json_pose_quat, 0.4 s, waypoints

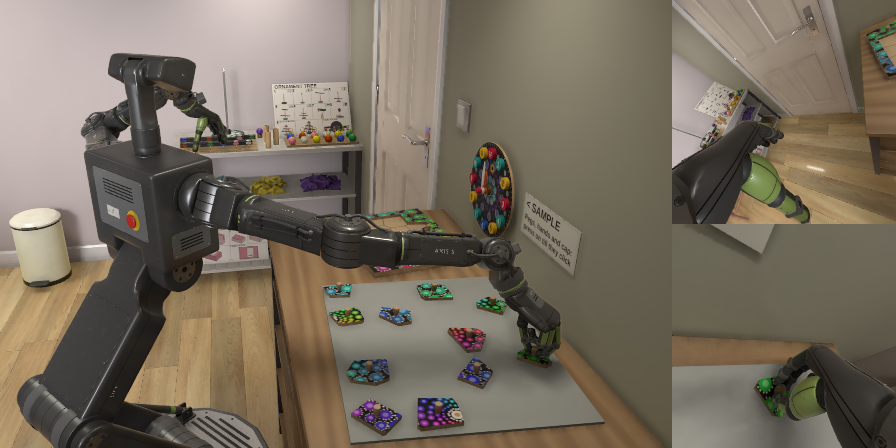R 318 -853 31, 0 0 -100, 17 -99 0, 8, tips 15 34 124, 24 58 125, 6 58 125, -10 40 66, -22 39 60. L 412 268 235, 0 0 -100, -100 0 0, 96, tips 15 12 123, 21 -106 124, 4 -106 125, -13 -107 122, -28 -104 102. Base. Camera -719 -1185 748, 70 59 -40, 64 -77 0
{"right": {"position": [0.318, -0.853, 0.031], "rotation": [0.000, -0.996, -0.085, 0.002], "gripper": 0.008, "thumb": [0.015, 0.034, 0.124], "index": [0.024, 0.058, 0.125], "middle": [0.006, 0.058, 0.125], "ring": [-0.010, 0.040, 0.066], "little": [-0.022, 0.039, 0.060]}, "left": {"position": [0.412, 0.268, 0.235], "rotation": [0.001, 0.707, -0.707, -0.001], "gripper": 0.096, "thumb": [0.015, 0.012, 0.123], "index": [0.021, -0.106, 0.124], "middle": [0.004, -0.106, 0.125], "ring": [-0.013, -0.107, 0.122], "little": [-0.028, -0.104, 0.102]}, "base": [0.000, 0.000, 0.000]}

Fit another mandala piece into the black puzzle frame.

{"right": {"position": [0.318, -0.854, 0.040], "gripper": 0.000, "thumb": [0.015, 0.040, 0.122], "index": [0.023, 0.057, 0.124], "middle": [0.006, 0.056, 0.124], "ring": [-0.010, 0.040, 0.062], "little": [-0.020, 0.040, 0.056]}}
